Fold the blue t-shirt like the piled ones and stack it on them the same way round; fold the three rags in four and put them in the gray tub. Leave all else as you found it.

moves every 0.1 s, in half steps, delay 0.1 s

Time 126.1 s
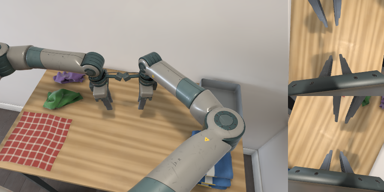C554 R497709389488599499494500600030e557633317 L463709387512599501506500400028e375642389

B482550526
B484544523
B487536519
B490528514
B494519510
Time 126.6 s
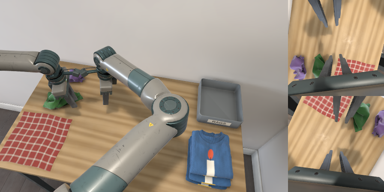C554 R460709394488599498485500599030e523633328 L425709389513599502515500401028e335642383

B497509505
hold
hold
hold
hold
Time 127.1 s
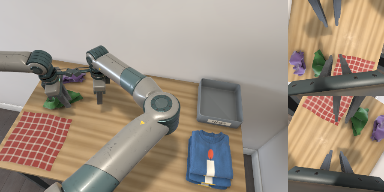C554 R455709394488599498484500599030e517633330 L421710389512599502516500401028e327642381

hold
hold
hold
hold
R471500485500508498503 L456500496500508502505
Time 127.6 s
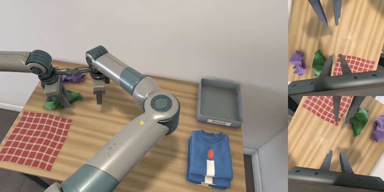C554 R455709394488599498484500599030e517633330 L420709389512599502516500401028e327642381

R443500471500514494506 L412500494500514506508
R420502458500520492500 L376502492500520508500
R412504454500524490503 L366504490500524508503
R412508452498526490500 L368508486500526508500e392498489
R416510450498526492504 L373512482500526510503e397498485
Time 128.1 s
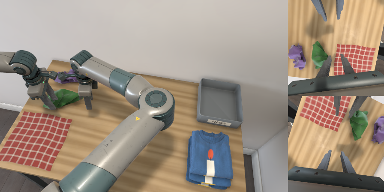C554 R442710388492600500496500600039e513632333 L402710387508600501504500400039e313642381

R420512448498526492500 L381514479502526510500e407494484
R422514444500526492500 L387514475502526510503
R426518445500524492500e452498536 L399516469500524510500
R431518443500520492503e454500534 L407516466500520508500
R437522443 L418522462
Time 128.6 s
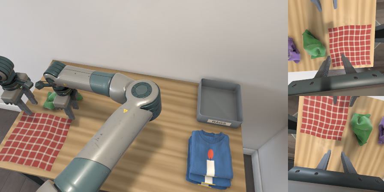C554 R426713377499600500514500599046e504632340 L378713383502600501486501401045e293641377

R441526441498506498500 L424528459500506504500
R443530441 L432532455
R444534443500502500503 L436534453500500502504
R449540442 L442538451
R451542442 L446542450
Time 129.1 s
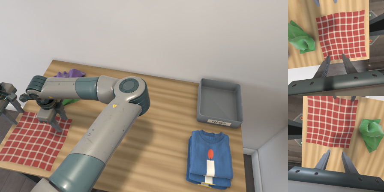C554 R414720365501600500518500598049e496635345 L363720374500600501482501402049e279643371

R457546440 L454546446
R462546444 L462548444
R476534459 L476534459
R487518477
hold
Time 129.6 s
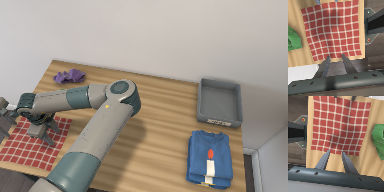C554 R406728354501600500519499598049e489642349 L355729364500600501482501402049e271650366

hold
hold
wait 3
R504498500 L504498496
hold
hold
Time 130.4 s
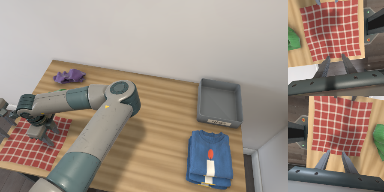C554 R406729354501600500519500598049e488643349 L355729363500600500482500402049e271650366

hold
hold
R498520498500500500496 L502520500500500500496
R494540500500500500491e494526502 L504540500500500500491
R494554502e492532502 L506552500
R496550502 L506548500
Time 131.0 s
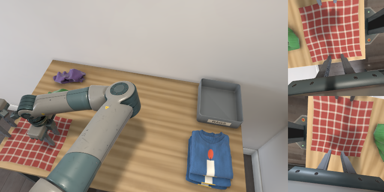C554 R406732354500600500519500598040e488645349 L355732363500600500482500402040e271652366

R496540500 L504540498
R498532498 L502532498
R500524498 L500524498
R500518498 L500518498
R500510498
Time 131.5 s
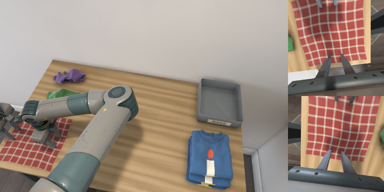C554 R405740355501600500519500598040e486650349 L356740364500600500482500402040e272657365

hold
hold
R500502498500500502492 L502502498500500500492
hold
hold
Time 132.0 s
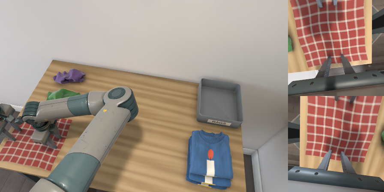C554 R405741355500600500519500598032e486651349 L356741364500600500482500402034e272658365

hold
R502502498500500500494 L500502498500500500494
hold
R502502498500500500493 L500502498500500500493
hold
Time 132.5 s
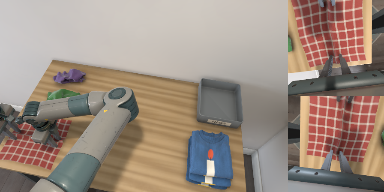C554 R405741355500600500519500598027e487651349 L356741364500600500482500402027e273658365

R500502498500500500493 L500502498500500500493
hold
R500502498500500500495 L500502498500500500495
hold
R502502498500500500495 L500502498500500500495
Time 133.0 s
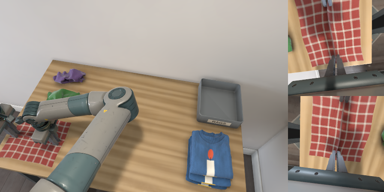C554 R405741355500600500519500598007e486651349 L356741364500600500482500402007e273658365

hold
hold
hold
R502486498 L500486498
R502470498 L500470498
R500452498 L502452498
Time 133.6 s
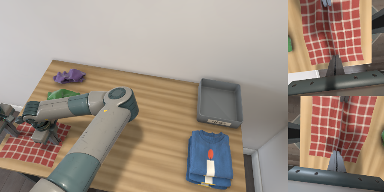C554 R405741355500600500519500598002e486651349 L356741364500600500482500402002e272658365

R500442496 L500440498
R502436498 L502434498
R504430500 L502428502
R506424506e510442500 L504424504
R510418510 L508418508e502450510
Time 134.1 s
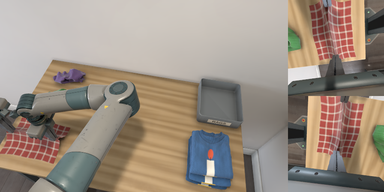C554 R405728355500600500519500598002e488644349 L356728364500600500482500402002e272651366

R511412513 L509412512e504446510
R511406515 L511406517e506442510
R513400519 L513400519e508440510
R513402519 L511402519e512438511
R511428515 L509428512
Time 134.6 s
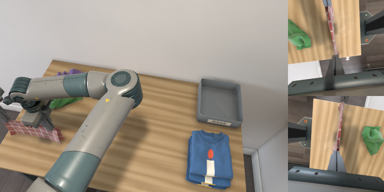C554 R407709358500600500518500598002e490630348 L358710368500600500482500402002e273640368

L506460506
hold
hold
hold
hold
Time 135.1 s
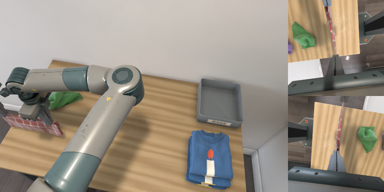C554 R408703360500600500519500598002e491624347 L358703369500600500482500402002e274634369

B500499500
B502494499
B504484498
L504498498 B507472496
B510461495
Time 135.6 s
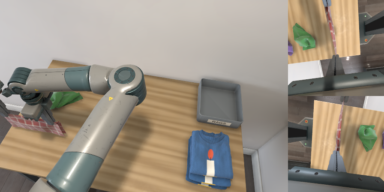C554 R412703360501600500519500598002e494624347 L362703369501600500482500402002e277634369

R510498496 B513452493
B515445492
B516439492
B516436492
B516434491
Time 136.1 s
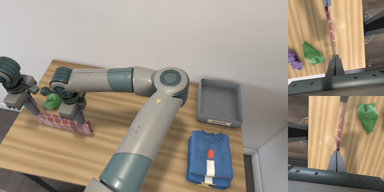C554 R445703361500600500521500598002e524624346 L395703372500600500479500402002e307634374

B516435490
B516437491
B515441492
B514448493
B512456493
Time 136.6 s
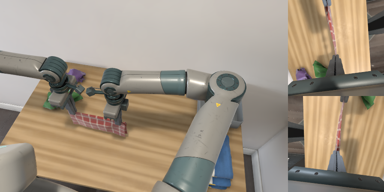C554 R483703361500600500525500597002e561624343 L434703373500600500476500403002e346634378

B509465495
B506476496
B503487498
hold
hold
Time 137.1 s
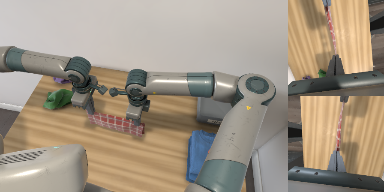C554 R499703360500600500526500597002e580624341 L450703373499600500475500403002e365634379

hold
hold
hold
hold
hold
